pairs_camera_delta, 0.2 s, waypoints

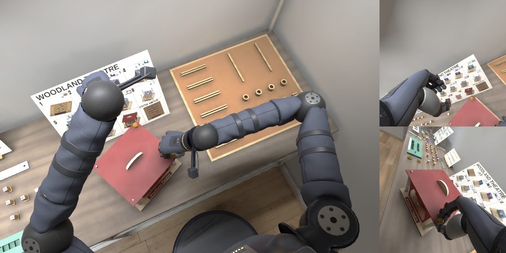R -59 99 941, 1 38 93, -99 -16 7, 9, tips 15 35 124, 24 59 125, 5 59 125, -10 43 56, -22 42 51. L -200 -70 701, 0 34 94, 56 78 -28, 30, tips 15 -24 124, 21 -69 126, 4 -69 125, -12 -70 122, -27 -72 109. Base. Camera 1083, 0 -33 -94

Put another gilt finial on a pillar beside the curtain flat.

R: position x=+0 y=+0 z=+0 grip=-1 thumb thumb_x=-1 thumb_y=-1 thumb_z=+0 index index_x=+0 index_y=+1 index_z=+0 middle middle_x=+0 middle_y=+1 middle_z=+0 ring ring_x=-1 ring_y=+0 ring_z=+1 little little_x=+0 little_y=+0 little_z=+0 | L: position x=+0 y=+0 z=+0 grip=-1 thumb thumb_x=+0 thumb_y=+0 thumb_z=+0 index index_x=+0 index_y=+0 index_z=+0 middle middle_x=+0 middle_y=+0 middle_z=+0 ring ring_x=+0 ring_y=+0 ring_z=+0 little little_x=+0 little_y=+0 little_z=+0 | base forward=+0 left=+0 turn_left=+0.0
